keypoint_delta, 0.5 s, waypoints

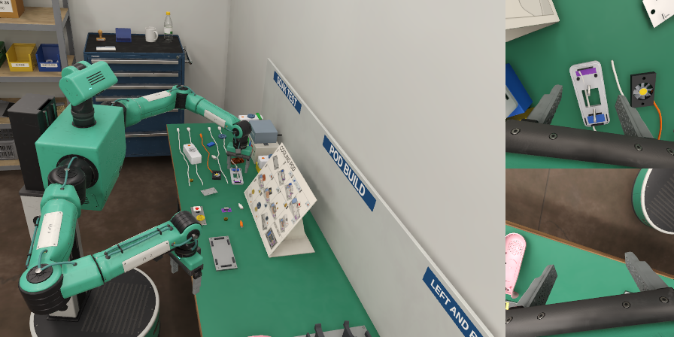R -111 999 908, 0 100 1, -69 -1 72, 97. L 33 1095 1702, -1 100 0, -97 -1 25, 75. Base. Camera 1167, 5 54 84, 100 -10 0

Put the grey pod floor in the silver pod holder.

R500500500 L498520536498500465503499536 B500500500
